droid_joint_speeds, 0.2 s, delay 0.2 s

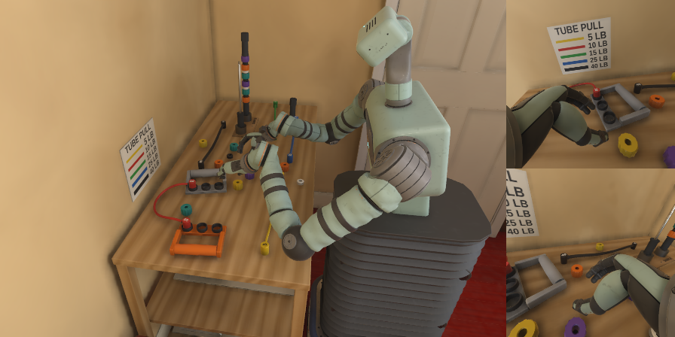R joints 30 37 -22 124 39 -107 134, 541 -202 91, 44 40 -81, 67 -74 0, 42, tips 13 12 104, 18 67 106, 3 67 106. L joints 51 17 -40 106 37 -97 121, 552 -39 102, 19 -56 -80, -95 -32 0, 42, tips 12 -12 105, 18 -66 105, 4 -67 106. Torso joints 180. Base. Camera 301 925 773, 15 -82 -55, -98 -17 -1

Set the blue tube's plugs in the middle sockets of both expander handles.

[0.00, 0.00, 0.00, 0.00, 0.00, 0.00, 0.00, 0.47, 0.000, 0.000, 0.000, 0.000, 0.000, 0.000, 0.000, 0.000, 0.000, 0.00, 0.00, 0.00, 0.00, 0.00, 0.00, 0.00, 0.47, 0.000, 0.000, 0.000, 0.000, 0.000, 0.000, 0.000, 0.000, 0.000, 0.000, -0.073, -0.282, 0.00]
